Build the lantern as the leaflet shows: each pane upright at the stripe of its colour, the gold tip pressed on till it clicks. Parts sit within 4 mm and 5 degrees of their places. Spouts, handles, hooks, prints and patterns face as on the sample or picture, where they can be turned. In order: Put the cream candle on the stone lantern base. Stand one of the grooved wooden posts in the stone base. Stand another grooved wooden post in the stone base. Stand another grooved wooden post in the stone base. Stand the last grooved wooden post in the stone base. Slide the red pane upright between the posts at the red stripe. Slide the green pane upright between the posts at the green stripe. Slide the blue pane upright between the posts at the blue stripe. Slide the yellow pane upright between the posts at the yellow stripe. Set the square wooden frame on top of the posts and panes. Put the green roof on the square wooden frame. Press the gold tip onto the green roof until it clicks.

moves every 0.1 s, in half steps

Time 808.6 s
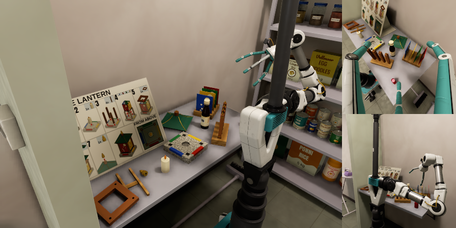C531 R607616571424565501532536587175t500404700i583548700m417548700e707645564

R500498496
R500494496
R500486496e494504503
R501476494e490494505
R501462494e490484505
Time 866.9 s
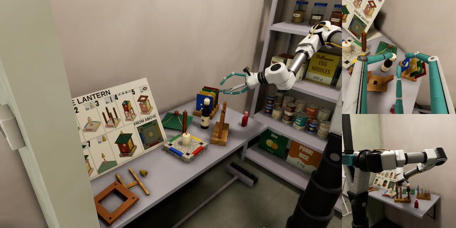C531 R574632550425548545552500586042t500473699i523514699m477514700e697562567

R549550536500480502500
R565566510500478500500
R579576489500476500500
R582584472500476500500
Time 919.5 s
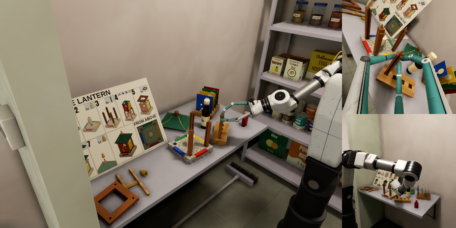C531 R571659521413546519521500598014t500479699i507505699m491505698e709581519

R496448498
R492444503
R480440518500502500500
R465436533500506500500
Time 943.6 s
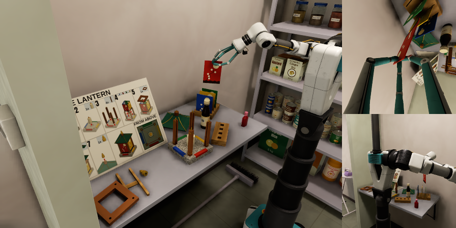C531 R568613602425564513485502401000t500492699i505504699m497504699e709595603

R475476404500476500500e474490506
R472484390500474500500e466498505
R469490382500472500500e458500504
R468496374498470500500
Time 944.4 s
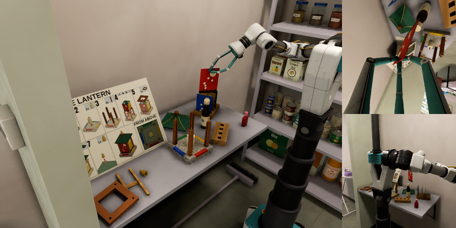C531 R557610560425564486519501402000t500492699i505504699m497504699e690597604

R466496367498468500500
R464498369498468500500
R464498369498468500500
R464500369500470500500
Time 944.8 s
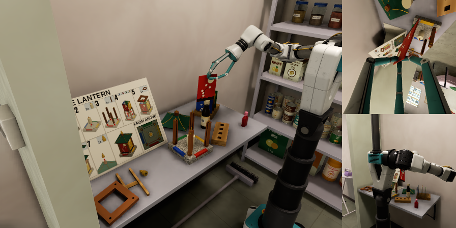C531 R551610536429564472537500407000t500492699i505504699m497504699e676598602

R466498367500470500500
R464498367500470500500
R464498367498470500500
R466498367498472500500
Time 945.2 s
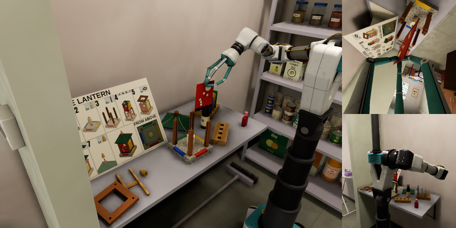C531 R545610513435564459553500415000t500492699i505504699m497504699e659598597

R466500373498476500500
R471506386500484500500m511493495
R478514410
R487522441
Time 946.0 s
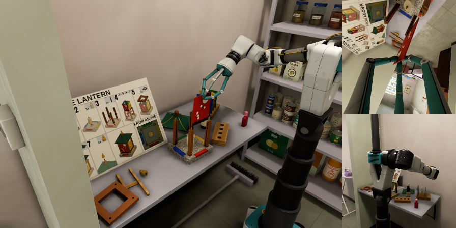C531 R540615493439564453561500421000t500493699i506504699m497504699e643602588

R500498496
hold
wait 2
R500502496
R500506496500502498500
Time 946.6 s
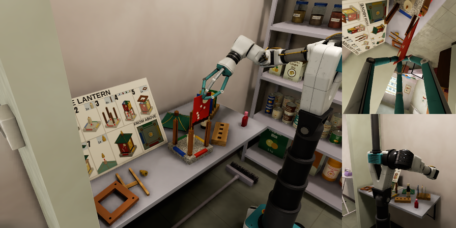C531 R540615492439564453561500421000t500493699i506504699m497504699e643602588

R500510496
R500512498500502496500
R500512498
R500510498
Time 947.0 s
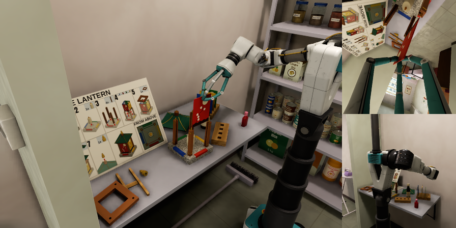C531 R540617493440565454560498420000t500493699i506504699m497504699e643603587

R500508496
R500506496
R500506496
R500506496
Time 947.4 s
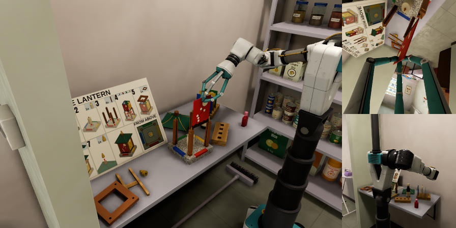C531 R540619493440565454560498420000t500493699i506504699m497504699e644603587

R500508498
R500508496
R500506496
R500506496
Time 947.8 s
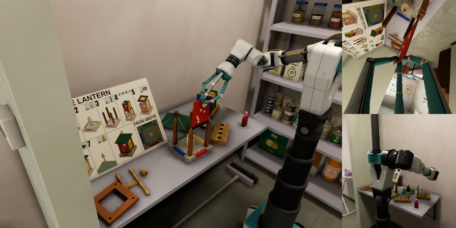C531 R540620493440565454560498420000t500493699i506504699m497504699e644604587

R500506496t500511496m510493496
R500508498
R500508498
R500508496
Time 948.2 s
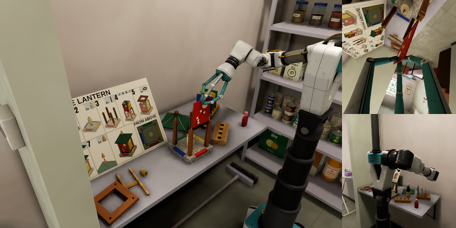C531 R540622493440565454560498420000t500493699i505504699m496504699e645605587

R502506496
hold
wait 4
R500500496i487493494m511492495
hold
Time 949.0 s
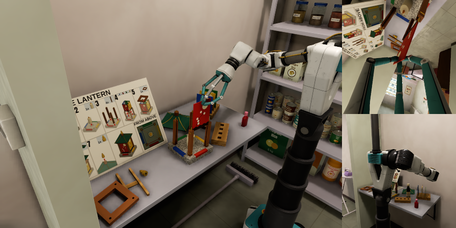C531 R540623493440565454560498420000t500493699i505504699m496504699e645606587

Ri488492495
R500500496m510493496
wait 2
R500512496m511492495
R500526496
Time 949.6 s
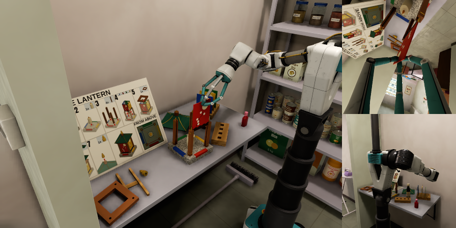C531 R540624492440565454560498420000t500493699i505504699m496504699e645606587

R500546498
R500558498
R500566498498498500500
R500568498
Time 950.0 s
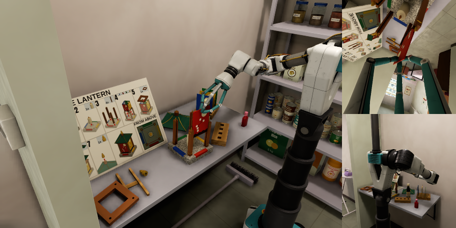C531 R540634492440565453560498420000t500493699i505504699m496504699e648611585

R498568498498498500500e527540489
R500568498500498500500e525540488
R500570498500498500500
R500568498500498500500
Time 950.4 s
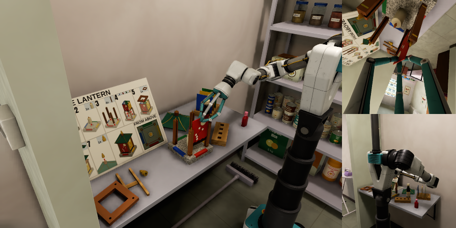C531 R540646493441565452561497421000t500493699i505504699m496504699e652618583

R500560498500498502500
R500552498
R500540498
R500530498
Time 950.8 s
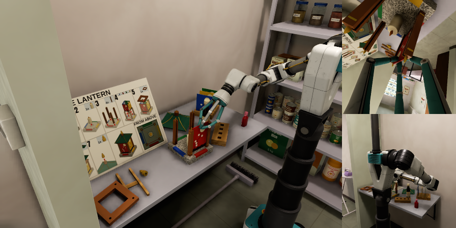C531 R540655493441564451562498422000t500493699i505504699m496504699e655623582

hold
R500506496
hold
hold
R501500494t500505498i494496498m505497498
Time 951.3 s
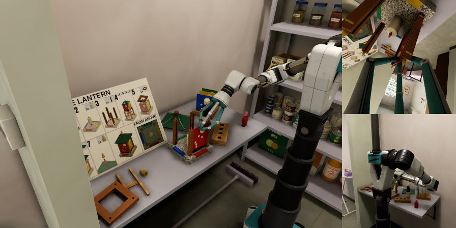C531 R540656493441564451562498421000t500493699i505504699m496504700e656624581

R501500492t500501500i500500501m501500500
Rt500499500i501500500m499500500
R501500494t500498500i501501500m499500500
Ri502501499m498501499
Rt500498500m498501500
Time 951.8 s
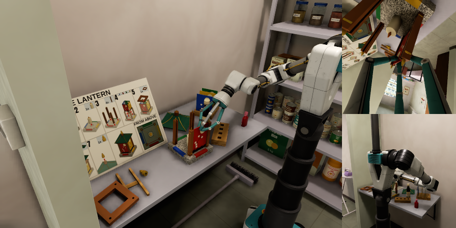C531 R540657492441564451562498421005t500490699i507505699m494505700e656624581

Rt500491500i507504500m491505500
Rt500488500i509505500m489505500
Rt500493500i508504501
hold
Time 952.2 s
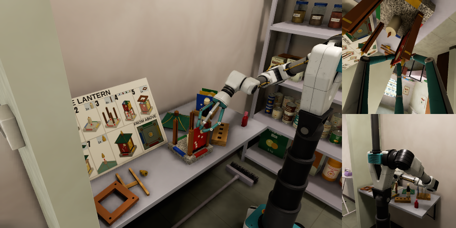C531 R540657492441564451562498421027t500479699i516510699m484510699e656624581

R500496498
R502478500i501500500
R506456501t500502500i498498500m502498500
R509438505t500504500i496497500m504497500
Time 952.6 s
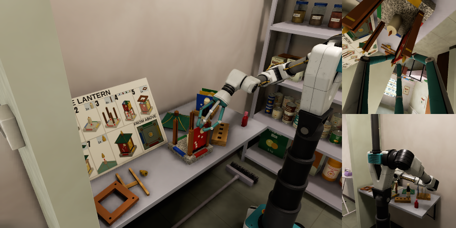C531 R541654493441564451562498421027t500480699i517510700m483510699e656623582

R511434513
R515440531500502498500t500501500i498498499
R519448554500508498500t500505499i492496498m507496498
R524456584501518494500t500500501i498499500m501499500
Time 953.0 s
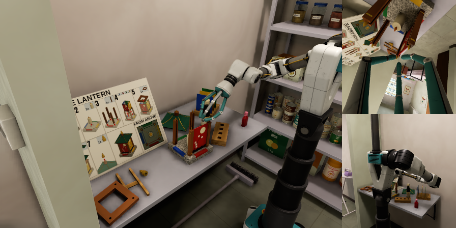C531 R543643498440564452560497420016t500484699i511506699m488507699e657616587

R530462604501528492500t500504499i495497498m505497498
R533466617501536490500t500499501i504502501m497502501
R533474621501540490500m497502501
R533478623501540490500
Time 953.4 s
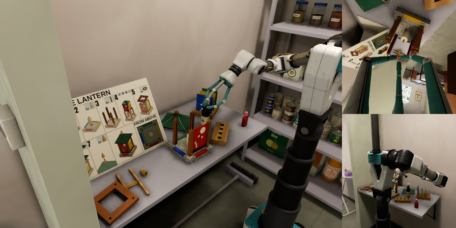C531 R548638518436568464544495410015t500485700i512507699m488507699e667612594

R531482624501540490500
R531486624501542490500
R531488622501542490500e562486518
R529492622501542490500
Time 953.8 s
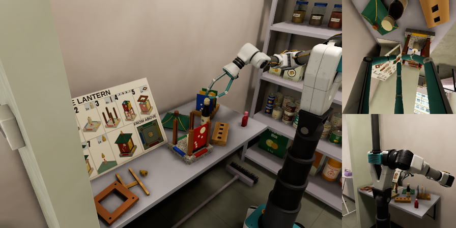C531 R554635541433572481520493402017t500484700i513507699m487507699e678608599

R529496622501540490500
R529500624503542490500
R529504624503542490500
R529508624503542490500
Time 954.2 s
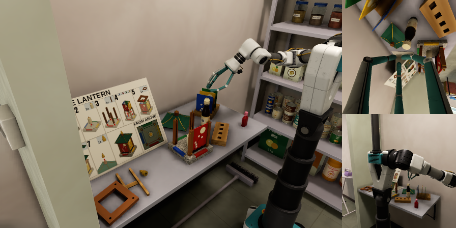C531 R559636565435576498495493400017t500484700i513507699m487507699e687605601

R529512624501542490500
R527516622501540490500
R527522622501540490500
R527530618501538492500
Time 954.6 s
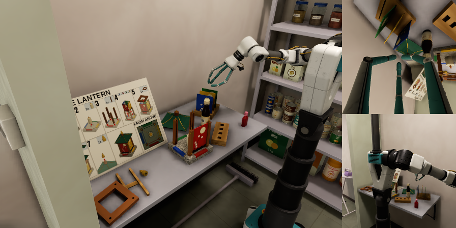C531 R565639588441580513471494404017t500484700i513507699m487507699e692603602

R527534614501532492500
R521540596501522494500
R513542573502512498500
R506546542
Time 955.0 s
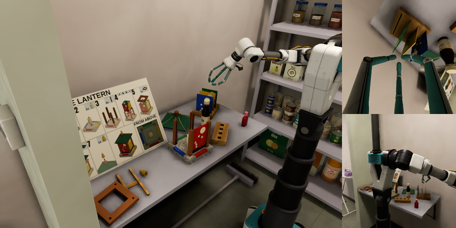C531 R569646606446582522457496410017t500484700i513507699m487507699e696604602

R499540516502502500500
R498526502
hold
hold
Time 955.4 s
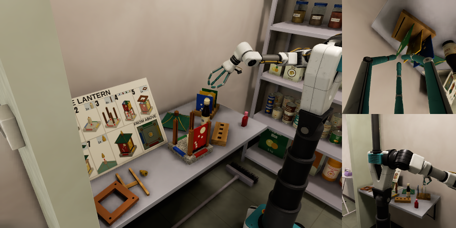C531 R569652609447582523456496410017t500484700i513507699m487507699e697606601

hold
hold
R496514496
R494530497
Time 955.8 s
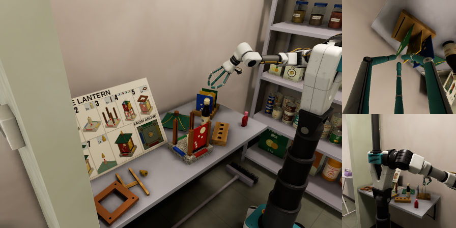C531 R569653609447582523456496410017t500484700i513507699m487507699e697606601

R494544499
R494544501502500500500
R496538498
R496528498
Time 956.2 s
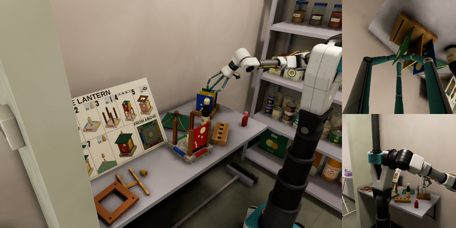C531 R568661609447582523456497410017t500484700i513507699m487507699e697609599

R498514496
hold
R500500496
hold
Rt500506500i496498500m504498500
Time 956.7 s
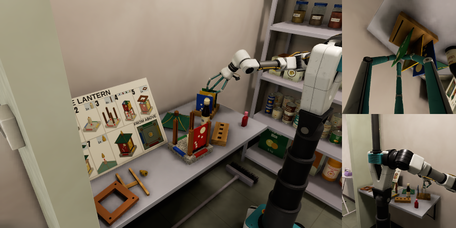C531 R567662609447581523456497410017t500484700i513507699m487507699e697610598

hold
Rt500506500i496498500m504498500
Rt500506500i496498500m504498500
Rt500506500i496497500m504497500
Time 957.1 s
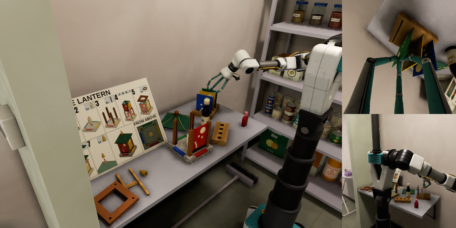C531 R567662609447581523456497410006t500492700i508505700m491506700e697610598

Rt500500499i500499500m504497500
Rm505496500
Rt500505499i497498499m502498499
Rt500510498i492495497m506496497
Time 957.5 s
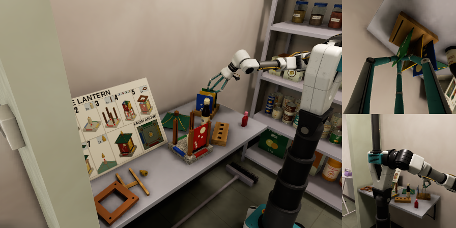C531 R567662609447581523456497410004t500491700i508505700m495504700e697610598

Rt500514496i487492495m511493494
Rt500514495i486490494m514489493
hold
Rt500513495
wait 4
R500496498
Rm511489494
hold
hold
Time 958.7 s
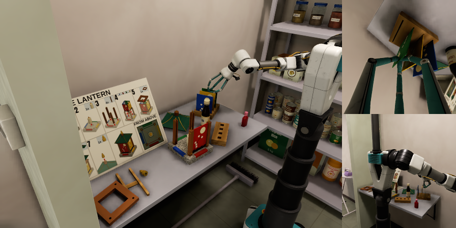C531 R567662610447581523456497410000t500494700i505505699m496505699e697610599

R500480496
R500460498
R500428498500498500500
R502404498500496500500
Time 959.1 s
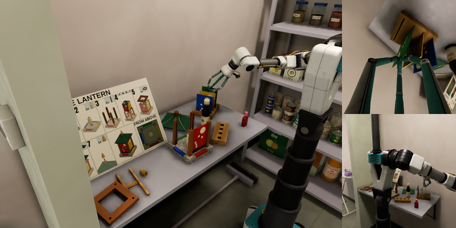C531 R567657610447581523456497410000t500494700i505505699m496505699e696608600

R502382500500488500500
R502374500500482500500
R500378498500476500500
R497388492500474500500
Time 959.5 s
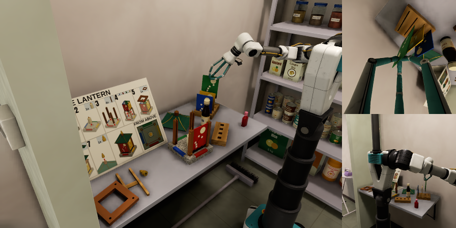C531 R568637610445581518464497407000t500494700i505505699m496505699e696598604

R495402484502474498500
R490412477502476500500
R485424467500476500500e485458511
R480432458500478500500t499514494m510489494e481462510
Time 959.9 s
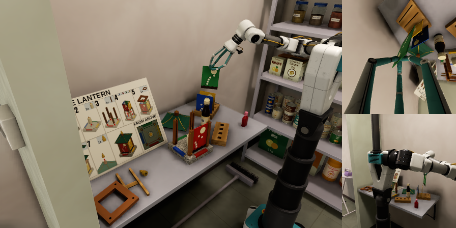C531 R566621606443581510479498402000t500494700i505504699m496505699e694590606

R475440448500478500500
R470450438500478500500
R465460429500476500500
R461470421502474500500
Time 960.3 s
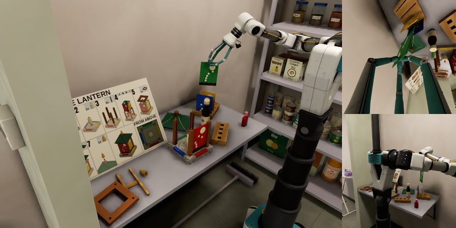C531 R561612597442581503492498400000t500494700i505505699m495505699e688585607

R458480411502472500500i488490494m510490495
R453486402500470500500
R448492394500468500500
R446496388500468500500t500513495i487491494m512491494
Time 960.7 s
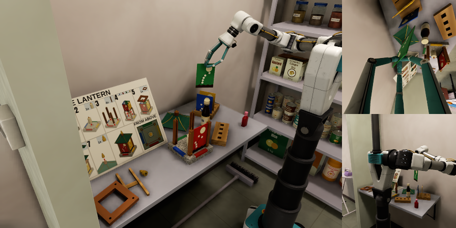C531 R553610580443582493510498400000t500494700i505505699m495505699e677584606

R443498383502466500500
R443498381502466500500
R443498381500464500500
R443498383500464502500
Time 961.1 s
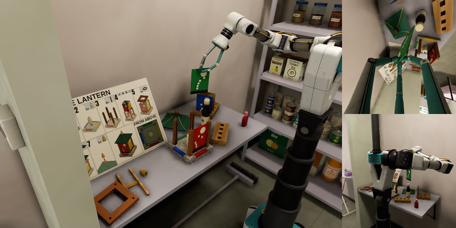C531 R545610562445582484527499404000t500494700i505505699m496505699e662584603

R443496383500464502500
R443496383500466502500
R441498383502466500500
R441498383502466500500
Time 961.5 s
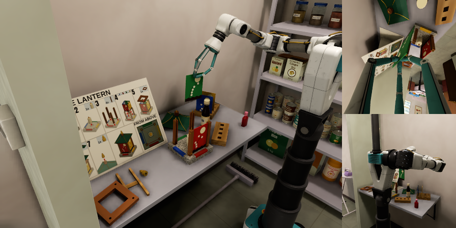C531 R534610539450582471549499413000t500494700i505505699m496505699e647584596

R443500383502470500500
R445502387500474502500
R455508402500484502500
R465514423
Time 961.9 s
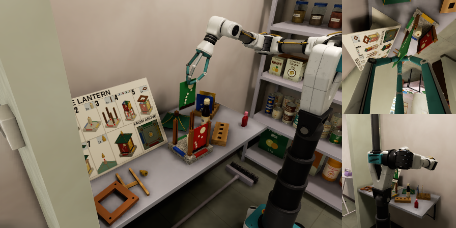C531 R524611520455582464563500422000t500494700i505505699m496505699e633582587

R480520454500498500500
R492524477
R499518492
hold
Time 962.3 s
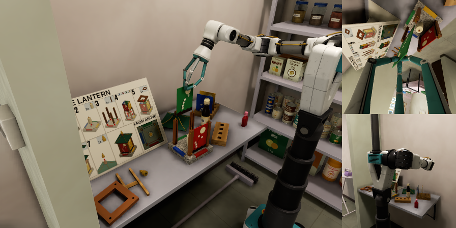C531 R522614514456582463563500423000t500494700i505505699m496505699e629584584

hold
hold
hold
R500506500502500500500
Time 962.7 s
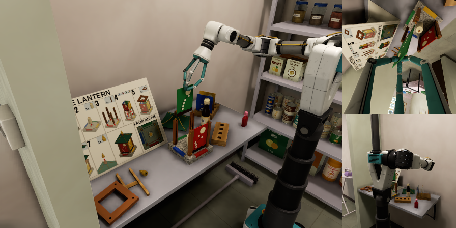C531 R522615514456582463563500423000t500494700i505505699m496505699e630584584

R498512502504502500500
R498512502
hold
R500502496m511489494
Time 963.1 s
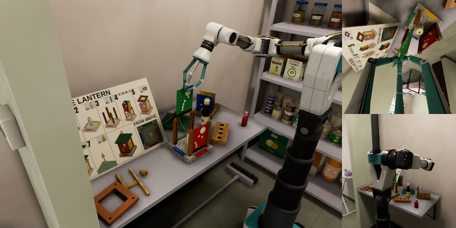C531 R522617515456582465563501422000t500494700i505505699m496505699e630585584

hold
hold
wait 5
R502502496
R502506496502500500500
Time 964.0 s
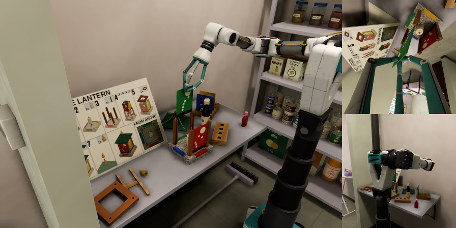C531 R522617515456583465563501422000t500494700i505505699m496505699e630585584

R502510496502498500500
R500508496
R500508496
R500506496m512491494
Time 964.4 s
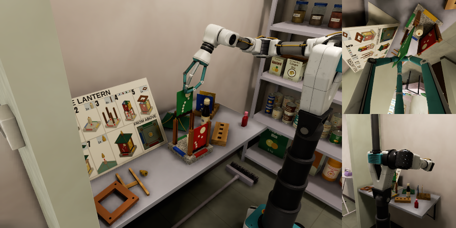C531 R522619515456583465563501423000t500494700i505505699m496505699e630586583

R500506496
R500504498
R500504498
R500506498
